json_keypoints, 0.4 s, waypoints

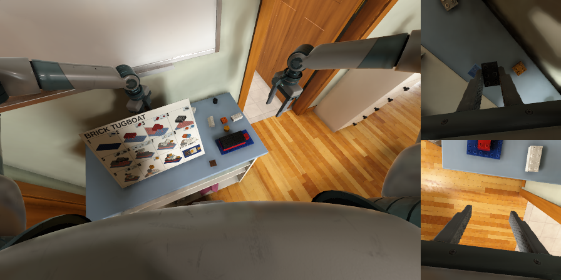R 599 -365 147, 0 0 -100, 96 28 0, 77. L 636 268 94, 7 3 -100, 95 -30 6, 30. Base. Head -5 61. Camera 122 -6 725, 49 -4 -87, -9 -100 0
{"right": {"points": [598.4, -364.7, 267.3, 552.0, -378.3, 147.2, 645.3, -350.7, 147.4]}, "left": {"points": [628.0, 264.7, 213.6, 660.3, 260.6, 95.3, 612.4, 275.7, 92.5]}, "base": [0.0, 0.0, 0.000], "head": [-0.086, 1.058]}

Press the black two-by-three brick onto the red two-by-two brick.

{"right": {"points": [598.7, -365.0, 267.0, 552.3, -378.7, 146.9, 645.7, -351.1, 147.2]}, "left": {"points": [632.4, 155.2, 243.0, 639.7, 141.5, 123.6, 625.0, 155.0, 122.9]}}
